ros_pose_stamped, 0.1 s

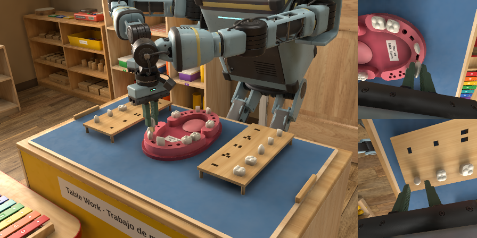R 394 -283 96, 0 1 -100, 100 -1 0, 33. L 644 -18 120, 0 0 -100, 96 -26 0, 13. Base. Camera 1343 658 586, -70 -57 -43, -62 79 -5
right_pose: {position: {x: 0.3941, y: -0.2829, z: 0.0956}, orientation: {x: -0.710, y: -0.704, z: -0.003, w: 0.002}}
right_gripper: {position: 0.0329}
left_pose: {position: {x: 0.6437, y: -0.0180, z: 0.1202}, orientation: {x: -0.795, y: -0.606, z: -0.002, w: 0.000}}
left_gripper: {position: 0.0127}
base: {forward: 0.0000, left: 0.0000, turn_left: 0.000}

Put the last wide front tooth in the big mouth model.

right_pose: {position: {x: 0.3939, y: -0.2822, z: 0.0932}, orientation: {x: -0.710, y: -0.704, z: -0.003, w: 0.001}}
left_pose: {position: {x: 0.6437, y: -0.0178, z: 0.1163}, orientation: {x: -0.795, y: -0.607, z: -0.002, w: 0.000}}
left_gripper: {position: 0.0078}
base: {forward: -0.0001, left: -0.0001, turn_left: 0.000}
